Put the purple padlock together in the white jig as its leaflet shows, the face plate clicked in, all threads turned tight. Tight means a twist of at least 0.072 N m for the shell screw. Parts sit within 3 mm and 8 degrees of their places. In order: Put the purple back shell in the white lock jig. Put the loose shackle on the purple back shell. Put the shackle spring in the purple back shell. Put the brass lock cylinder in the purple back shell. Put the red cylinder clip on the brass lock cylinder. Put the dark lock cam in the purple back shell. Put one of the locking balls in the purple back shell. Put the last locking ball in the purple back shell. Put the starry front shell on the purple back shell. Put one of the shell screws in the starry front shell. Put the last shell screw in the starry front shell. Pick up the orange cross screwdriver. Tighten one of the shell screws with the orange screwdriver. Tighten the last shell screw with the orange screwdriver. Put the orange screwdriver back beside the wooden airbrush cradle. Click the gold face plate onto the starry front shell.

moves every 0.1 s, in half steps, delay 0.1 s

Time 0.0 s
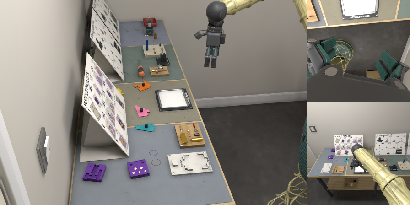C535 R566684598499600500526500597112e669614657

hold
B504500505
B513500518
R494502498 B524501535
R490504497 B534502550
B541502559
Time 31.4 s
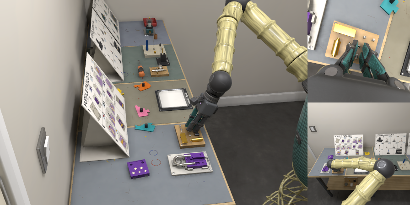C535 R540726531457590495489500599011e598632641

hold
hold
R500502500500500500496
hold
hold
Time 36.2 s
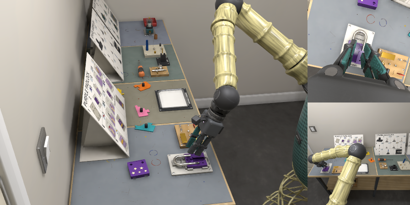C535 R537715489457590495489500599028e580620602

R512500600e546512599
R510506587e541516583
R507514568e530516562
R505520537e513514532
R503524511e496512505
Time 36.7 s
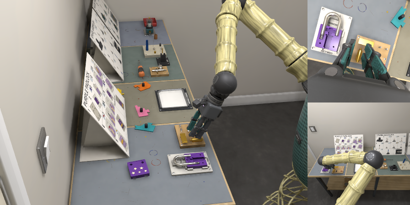C535 R540717514457590494488501599029e591624626

R500518500
hold
hold
hold
R501510498500500500495
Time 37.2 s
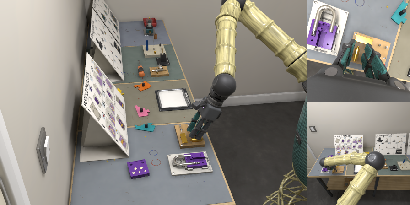C535 R540720515457590495489500599029e591626627

R501520498
R500524500
R500520500
R501512498
hold
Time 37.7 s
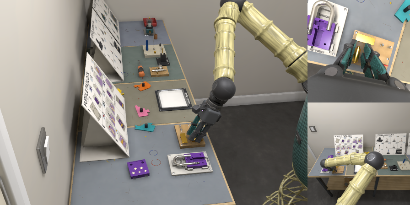C535 R540725515458590495489500599024e589627626

hold
R500498500500500500487
hold
hold
hold
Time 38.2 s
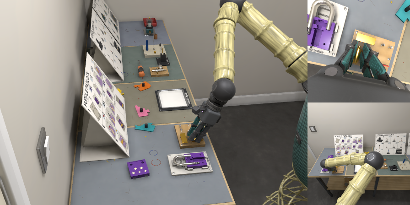C535 R540725515458590495489500599017e589627626

R500500500500500500492
hold
hold
R500480500
R499462496e512486502
R500452475e503480484
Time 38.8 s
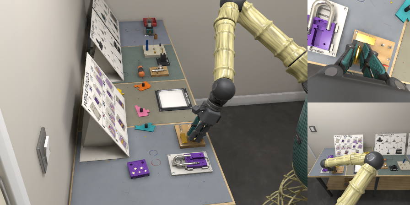C535 R540722515457590495489500599017e590626627

R499458451e490476459
R496474421e471476427
R496492402e459480407
R497500400e458486402
R497504411e465494415
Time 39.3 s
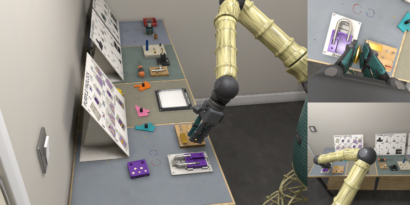C535 R539715497458591495489500599017e582620607

R500510443e474502445
R500520475
R499514496
R500506500
hold
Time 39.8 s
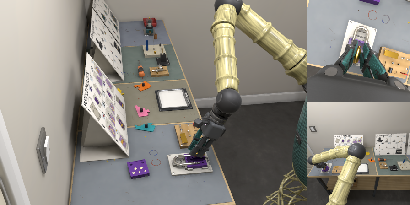C535 R539718486458590495489500599017e578621599

hold
R500508500
R502516501
R503520499
R503520499499502502500
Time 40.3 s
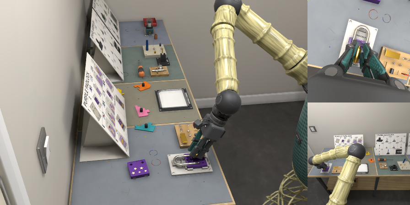C535 R539721486457590495489500599017e577622598

R503512499
R502504501500500500500
R502500501
R504500501
hold
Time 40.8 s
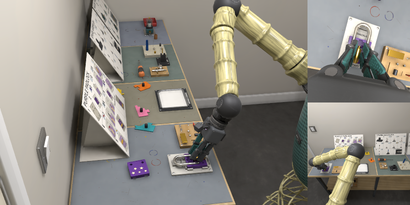C535 R539723486457590495489501599017e577622597

hold
hold
hold
R500498500500500500510
R500498500500500500506
hold
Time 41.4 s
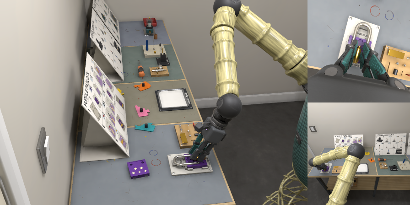C535 R540723486457590495489500599022e577622597

hold
hold
hold
R501500498500500500491
Re497506501
hold
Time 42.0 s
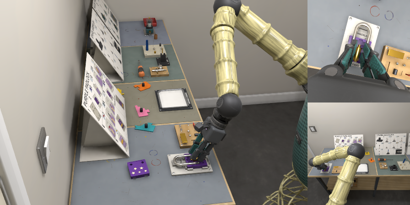C535 R540723486457590495489501599016e577622597

hold
R502500501
R504500501
R504500499
R504500499
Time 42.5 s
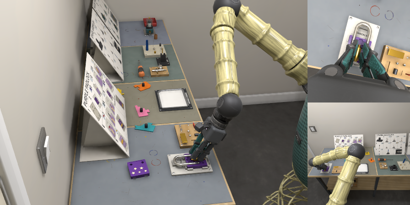C535 R540723486457590495489501599015e577622598

R504500499
hold
hold
hold
R500502500500500500508
hold
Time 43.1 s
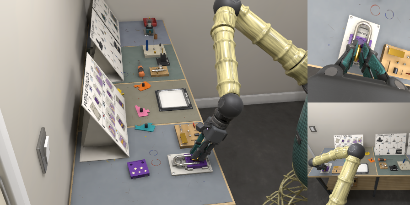C535 R541723486457590495489501599016e577622598

R500500500
hold
hold
hold
R500482500
R499466502
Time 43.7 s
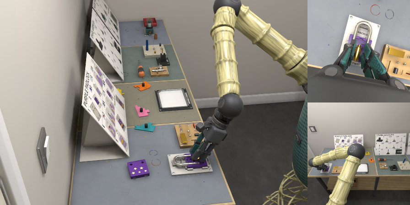C535 R541722486457590495489501599023e578621598

R500462519e519490527
R499468542500500500512e524496550
R494482576e534504578
R494494603e543514602
R495500618e552522613
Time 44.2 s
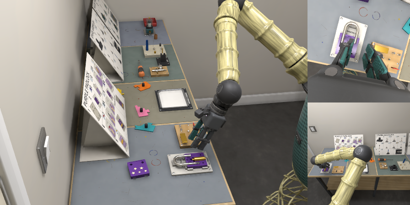C535 R540715502457590495489501599035e586621615

R494500622503500499500e559526616
R495498620e565530611
R494500616e567534606
R496502597
R496506572
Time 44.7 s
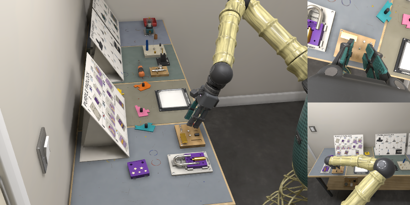C535 R539715531457590495489501599035e600628640

R496514539
R499524515
R499518502
hold
R501500498500498500500
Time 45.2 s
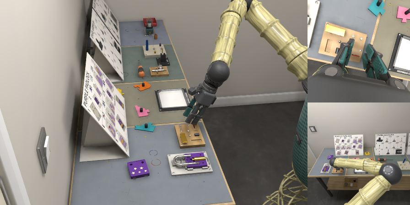C535 R539719539457590495489500599035e606632648

hold
R500500500
R500500500500500500495
R500508500e495510503
R500518500e490514499
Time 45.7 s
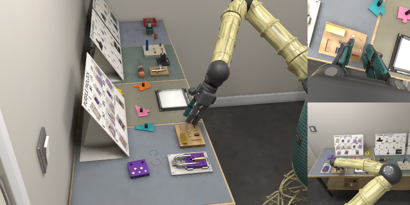C535 R539719539457590495488500599032e606632648

R500524500e490510497
R503520499500502500500e492508498
R503512499
R500504500500500500500
R500500500
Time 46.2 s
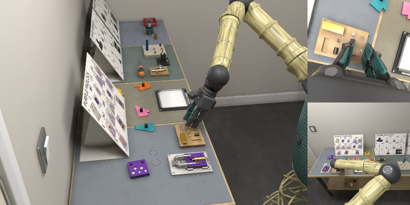C535 R539724539457590495489500599030e604635648

hold
R501500498500500500487
hold
hold
hold
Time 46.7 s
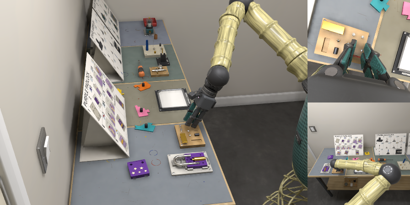C535 R539724539457590495489500599023e604635648

hold
R500500500500500500492
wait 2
R500482500
R499462497
R499454483
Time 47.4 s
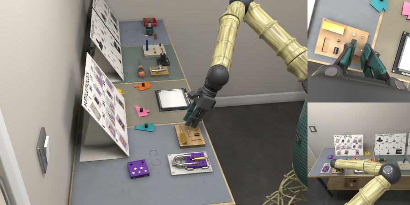C535 R539722539457590495489501599023e606633648

R498458461e485472468
R492476428e458470440
R488492401e437470410
R488500382e430470393
R487500378e431474389
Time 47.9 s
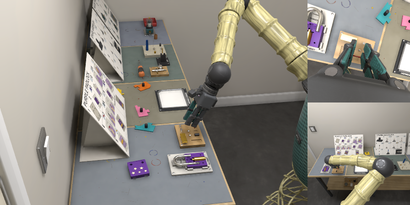C535 R537715521458591496489500599023e593625629

R488500376e436480387
R488500381e443486389
R490500394e456492402
R492500415e467496420
R496506448e478502451
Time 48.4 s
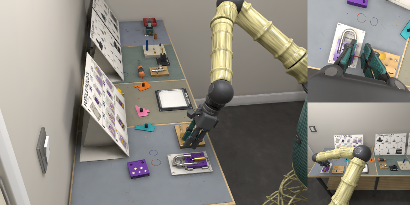C535 R533715493458591496489500599023e581621605

R497512476
hold
R500504500
hold
hold
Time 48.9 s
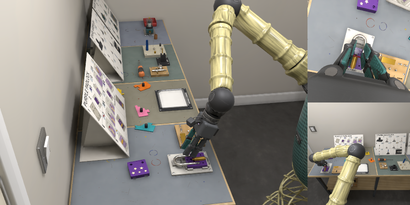C535 R532717485457590495489500599023e577622598

R500506500
R500512500
R500516500
R502514501
R504508501
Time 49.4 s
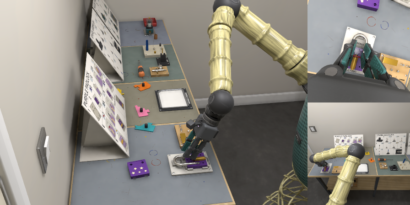C535 R532719485458590495489500599023e577622597

R504502501
hold
R503500499
R501504498
R500506500
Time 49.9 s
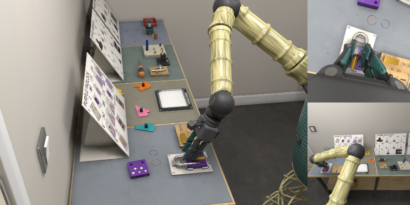C535 R533720485457590495489500599023e576622597

R500506500
R500506500
hold
hold
R500500500
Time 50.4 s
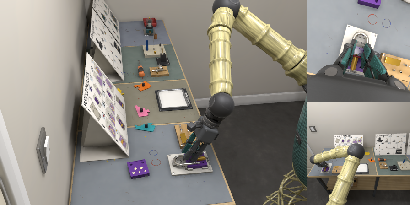C535 R533722485457590495489500599023e576623597

hold
R500500500500500500510
R500500500500500500505
Re497506501
hold
hold
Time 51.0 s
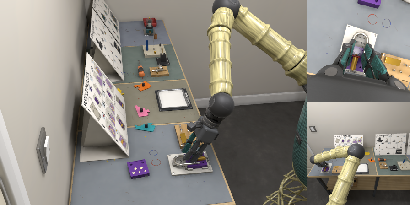C535 R533722485457590495489500599028e576624597

hold
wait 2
R500484500
R501470503
R505468523e518490529
R509474549500500500495e524496554
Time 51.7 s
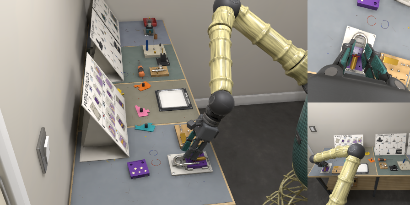C535 R533718486457590495489500599028e578621600

R514486580e537500579
R518494600e548506600
R519498609e553514608
R519502609e556518605
R517506592e550518586
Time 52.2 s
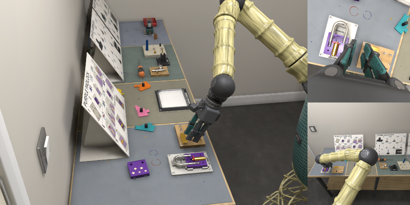C535 R537715508457590494489501599023e588623621

R513512569e537518562
R507522538503500499500e515516532
R502528513e496514507
R499520502
hold
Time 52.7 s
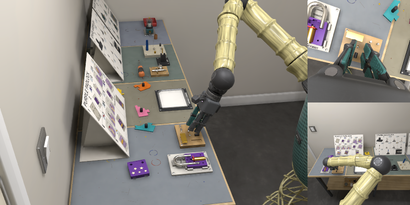C535 R540720524458590495488500599023e596628635

hold
hold
R499510497500500500494
R499518497
R501522498
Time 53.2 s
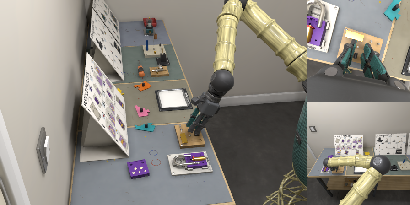C535 R540721524458590495489500599019e595628635

R501522498
hold
R500504500
hold
R502500501500500500490
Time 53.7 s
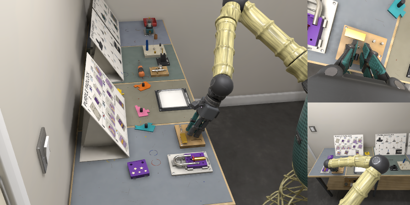C535 R540725523458590495488500599017e593630634

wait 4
R501500498500500500496
hold
hold
hold
R500482500
R499464497e513488504
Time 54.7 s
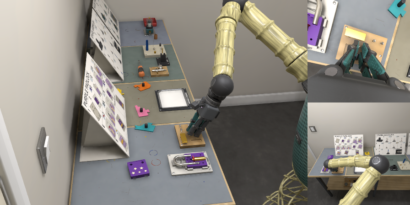C535 R540725523458590495488500599011e594629634

R495452482e507482492
R489454463e492476468
R479470430e467474434
R471490400e447480405
R467500386e439486390
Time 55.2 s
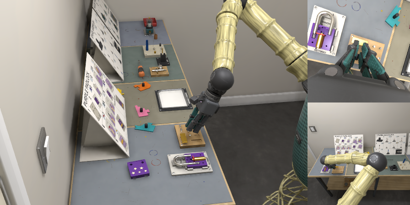C535 R537715512458591495489500599011e588623621

R469502387e445492392
R474502399e453498405
R478504417e464502423
R486512451e476508452
R494520481
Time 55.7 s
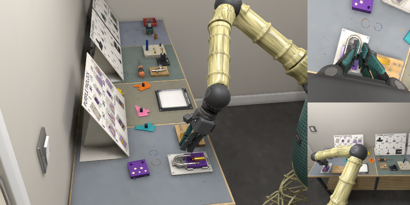C535 R530716487458591496489500599011e578622600

R499516497
hold
hold
hold
R500508500
